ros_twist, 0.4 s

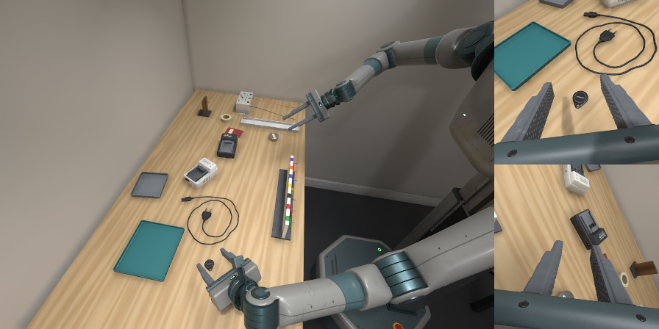R 586 -313 194, 79 21 -57, 57 -58 58, 42. L 768 300 86, 59 -56 -58, -69 -73 0, 70. Base. Camera 643 593 802, 9 -71 -70, -99 -17 4

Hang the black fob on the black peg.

right_twist: {linear: {x: 0.000, y: 0.000, z: 0.000}, angular: {x: 0.00, y: 0.00, z: 0.00}}
right_gripper: {position: 0.042}
left_twist: {linear: {x: 0.015, y: -0.017, z: -0.035}, angular: {x: 0.00, y: 0.00, z: 0.00}}
left_gripper: {position: 0.043}
cmd_vel: {linear: {x: 0.000, y: 0.000}, angular: {z: 0.000}}
